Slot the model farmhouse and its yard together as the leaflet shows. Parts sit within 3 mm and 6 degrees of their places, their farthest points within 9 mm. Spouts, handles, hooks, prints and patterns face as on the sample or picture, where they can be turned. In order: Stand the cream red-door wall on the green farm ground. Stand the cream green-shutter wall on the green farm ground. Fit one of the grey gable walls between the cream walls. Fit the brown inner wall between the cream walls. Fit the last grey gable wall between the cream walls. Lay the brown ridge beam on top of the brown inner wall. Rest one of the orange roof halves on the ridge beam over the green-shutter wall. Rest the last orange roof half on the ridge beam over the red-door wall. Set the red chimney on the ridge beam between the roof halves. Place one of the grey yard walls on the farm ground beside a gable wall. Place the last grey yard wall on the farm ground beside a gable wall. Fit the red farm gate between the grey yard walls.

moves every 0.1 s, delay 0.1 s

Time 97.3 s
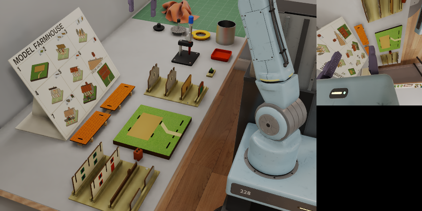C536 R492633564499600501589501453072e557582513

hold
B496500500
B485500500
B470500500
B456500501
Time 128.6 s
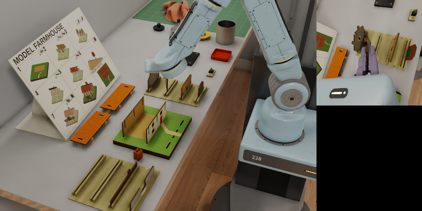C536 R504678556490558581599500513003e558584524

R490495482500481500500
R491496482500481500500
R491496481500481500500
R490495481500481500500
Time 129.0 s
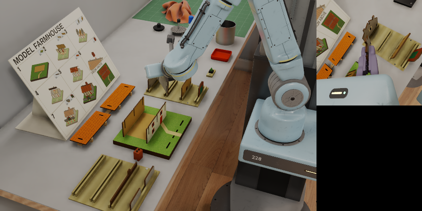C536 R500677549470558576593499537003e563582523

R490495481500481500500
R491495480499481500500
R492496480499481500500
R491495480500481500500e512496503
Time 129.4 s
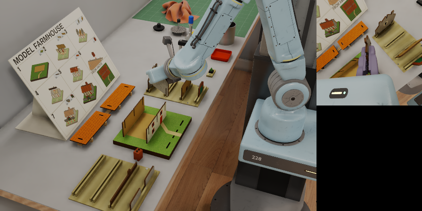C536 R496674539447558562576500565003e570579521

R491495480500481500500
R491495481500482500500
R492496481500482500500
R492498482500483500500
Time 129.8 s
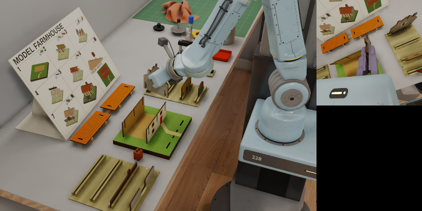C536 R492672530432558545554499584003e575577522

R494500485500486500500
R495503488500489500500
R497505493499493500500
R498506496499496500500
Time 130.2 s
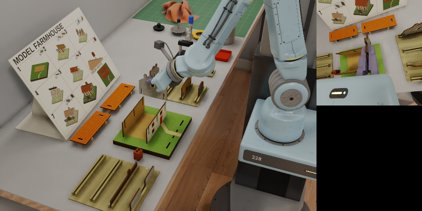C536 R490673525425558532539500592003e575577523

R499505498
hold
hold
hold
R500502500
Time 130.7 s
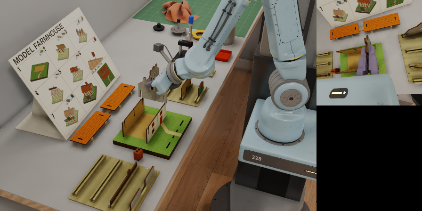C536 R490674524425558531538500592003e574578523

R501503499500499501500
R501504498
R500504499500500500500
R499505500
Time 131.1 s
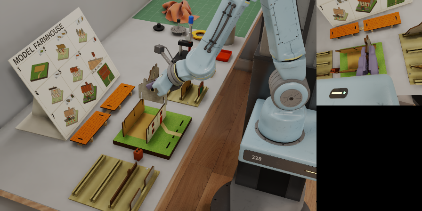C536 R490676524424558530537501593003e573578523

R500504500
R500503500
R500503500
hold
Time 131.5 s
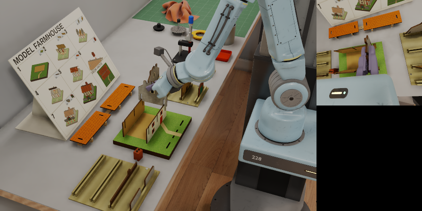C536 R490677524424558531538500593003e571579523

hold
hold
R500503501
R501506502
R501508502
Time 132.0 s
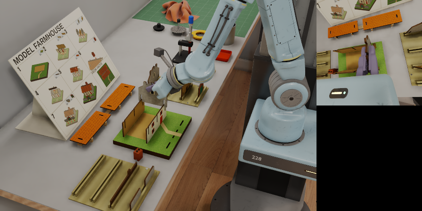C536 R490679524424558531538501593003e570579523

R501509502
R501508502
R500506501
R500505500
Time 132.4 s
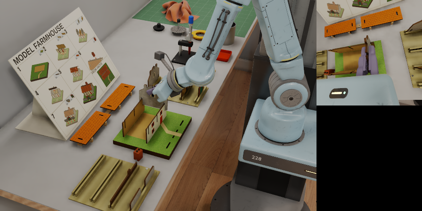C536 R490682525424558531538500593003e566580524

R500504500
R500504500
R500504500
hold
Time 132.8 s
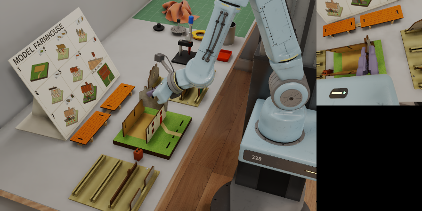C536 R490684525424558531538500593003e563581524

hold
hold
R500505500
R500510500
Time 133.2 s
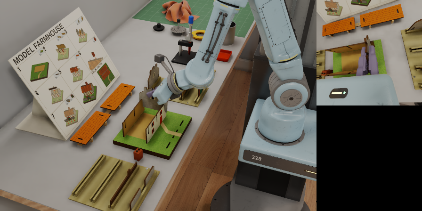C536 R490684525424558531538500593003e563581524

R500511500
R501510500
R500509500
R500509500
